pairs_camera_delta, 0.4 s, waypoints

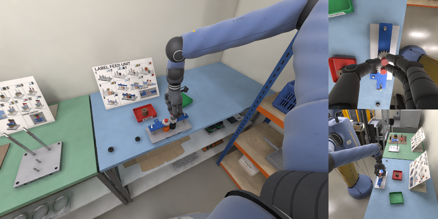R 49 24 752, 0 72 69, 44 62 -65, 10, tips 0 -17 176, 15 16 178, -15 16 178. Base. Camera 674, 0 -72 -70

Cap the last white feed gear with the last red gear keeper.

position x=+1 y=+10 z=+10 grip=-10 thumb thumb_x=+0 thumb_y=+5 thumb_z=-2 index index_x=+0 index_y=-3 index_z=-1 middle middle_x=+0 middle_y=-4 middle_z=-1 | base forward=+0 left=+0 turn_left=+0.0
